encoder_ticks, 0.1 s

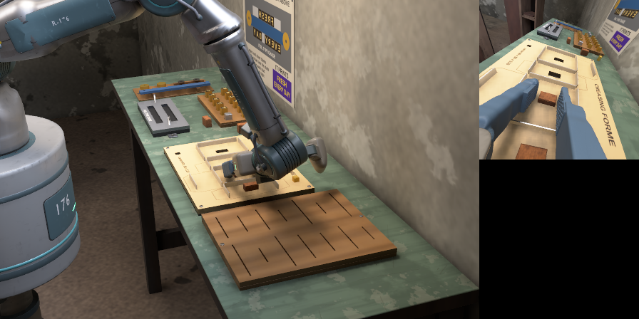R joints -1 65 91 57 73 23, 518 207 17, -37 79 -49, 91 42 1, 37. Torso joints 268. Base. Camera 681 -1115 651, -12 90 -42, 99 12 -3
2037,2783,3081,2695,2875,2308,37,268,0,0,2048

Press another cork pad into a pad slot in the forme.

2037,2771,3088,2694,2877,2311,37,268,0,0,2048
